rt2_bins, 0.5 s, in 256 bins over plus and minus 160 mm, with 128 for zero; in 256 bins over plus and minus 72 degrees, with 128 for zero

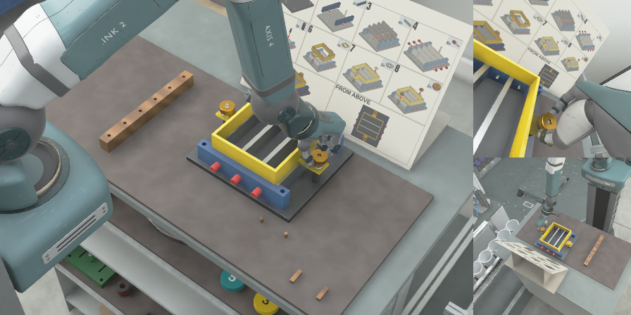R 547 -178 90, 0 -1 -100, 93 -36 1, 14, tips 16 27 124, 15 68 125, 7 45 62. Base. Camera -243 -624 1079, 52 42 -74, 63 -78 0

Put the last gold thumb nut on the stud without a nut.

0 129 128 126 128 128 128 255 128 125 129 128 131 128 128 128 128 128 128 128
